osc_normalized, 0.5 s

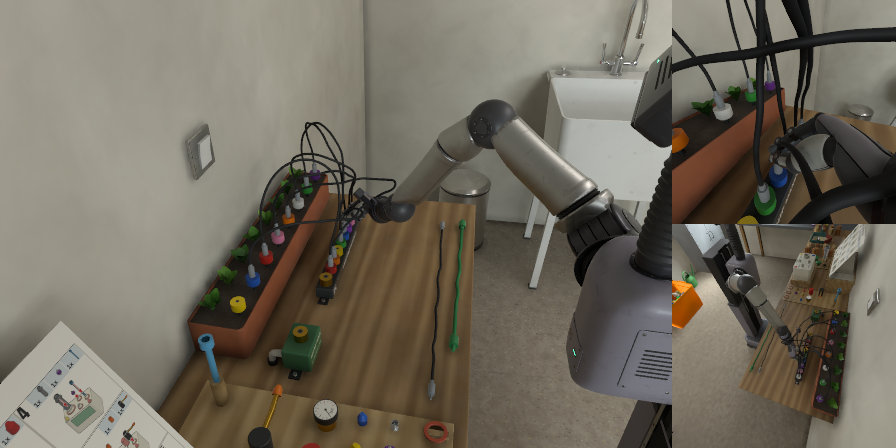R 596 -439 91, 77 6 -63, 8 -100 0, 0, tips 12 34 105, 20 41 105, 6 47 106, -8 34 53. Base. Camera 327 625 808, 22 -80 -56, -97 -23 -5

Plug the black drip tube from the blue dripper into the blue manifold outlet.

[0.002, 0.000, -0.049, -0.006, -0.006, -0.002, 1.00, 0.000, 0.000, 0.000, 0.000, 0.000, 0.000, 0.000, 0.000, 0.000, 0.000, 0.000, -0.017, 0.000, 0.000, 0.000]
